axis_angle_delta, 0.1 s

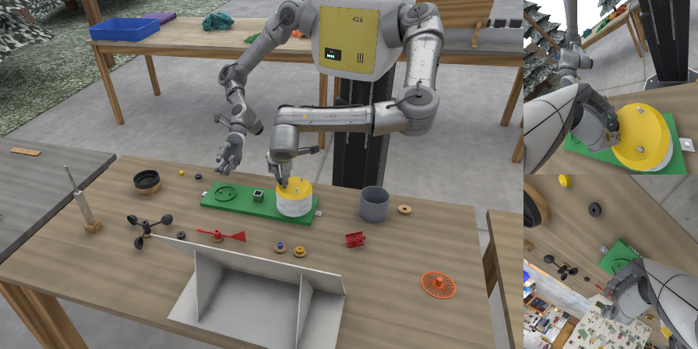R 621 -218 129, 94 30 16, 15 7 -99, 19, tips 16 33 134, 26 68 136, 6 69 135, -11 43 71. L 579 11 118, 0 1 -100, 66 75 1, 22, tips 15 -31 134, 26 -69 135, 6 -70 135, -12 -46 60. Base. Camera 1369 545 847, -64 -50 -59, -57 82 -7

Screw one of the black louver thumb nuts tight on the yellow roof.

right position: 0.0 0.0 0.0; rotation: -0.89 0.12 -0.44 0.1; thumb: 0.0 0.0 0.0; index: 0.0 0.0 0.0; middle: 0.0 0.0 -0.1; ring: 0.0 0.0 -0.1
left position: -0.1 0.1 0.0; rotation: -0.01 -0.01 1.00 28.5; gripper: 2.3; thumb: 0.0 0.1 0.0; index: 0.0 -0.1 0.0; middle: 0.0 -0.2 0.0; ring: 0.0 0.0 0.0
base: 0.0 0.0 0.0
